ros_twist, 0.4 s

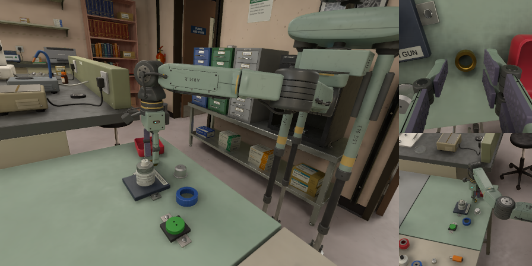R 760 -301 36, 0 0 -100, -34 -94 0, 43. Camera 1072 175 333, -69 -63 -36, -69 72 6

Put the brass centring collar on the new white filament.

twist: {linear: {x: 0.003, y: 0.000, z: -0.042}, angular: {x: 0.00, y: 0.00, z: 0.00}}
gripper: {position: 0.003}
